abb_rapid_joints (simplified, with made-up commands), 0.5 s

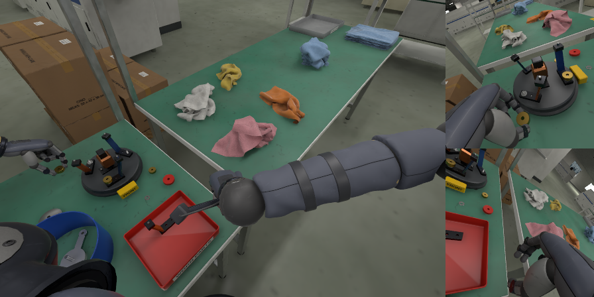R joints 93 2 -109 120 44 -74 94, 363 119 948, 3 -2 -100, 82 57 1, 36, tips 15 21 124, 24 72 125, 6 72 125, -10 40 66, -21 40 59. L joints 53 99 -94 64 164 -58 -76, 312 656 908, -6 -30 -95, -98 21 0, 9, tips 15 -31 124, 16 -64 125, 7 -45 63, -10 -43 56, -22 -42 51. Torso joints 726. Base. Head 20 48. Camera 124 28 1436, 63 23 -74, 34 -94 0
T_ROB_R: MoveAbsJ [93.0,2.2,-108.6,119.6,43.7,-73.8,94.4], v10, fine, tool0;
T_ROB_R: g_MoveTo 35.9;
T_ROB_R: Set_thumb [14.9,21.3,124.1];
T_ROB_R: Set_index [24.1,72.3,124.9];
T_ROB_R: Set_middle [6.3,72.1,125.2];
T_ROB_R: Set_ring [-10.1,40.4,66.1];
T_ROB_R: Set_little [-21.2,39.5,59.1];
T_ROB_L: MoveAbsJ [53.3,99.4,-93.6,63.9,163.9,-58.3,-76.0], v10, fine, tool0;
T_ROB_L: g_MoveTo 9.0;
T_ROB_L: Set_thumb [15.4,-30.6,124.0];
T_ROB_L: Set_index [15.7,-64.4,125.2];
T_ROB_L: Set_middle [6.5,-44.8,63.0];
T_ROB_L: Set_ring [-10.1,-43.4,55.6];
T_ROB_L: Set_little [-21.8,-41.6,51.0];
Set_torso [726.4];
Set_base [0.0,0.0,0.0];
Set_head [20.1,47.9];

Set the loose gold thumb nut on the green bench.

T_ROB_R: MoveAbsJ [92.8,2.0,-109.0,119.4,43.3,-73.6,94.6], v10, fine, tool0;
T_ROB_R: Set_thumb [14.5,20.7,124.2];
T_ROB_R: Set_index [24.1,72.4,124.9];
T_ROB_R: Set_ring [-10.1,40.4,66.2];
T_ROB_R: Set_little [-20.9,39.5,59.1];
T_ROB_L: MoveAbsJ [110.8,107.5,-129.5,56.7,139.1,-67.9,-71.3], v500, fine, tool0;
T_ROB_L: g_MoveTo 0.0;
T_ROB_L: Set_thumb [16.9,-51.9,116.8];
T_ROB_L: Set_index [19.0,-43.3,117.1];
T_ROB_L: Set_middle [6.5,-44.7,63.6];
T_ROB_L: Set_ring [-10.3,-43.7,55.3];
T_ROB_L: Set_little [-21.4,-41.6,51.0];
Set_torso [729.1];
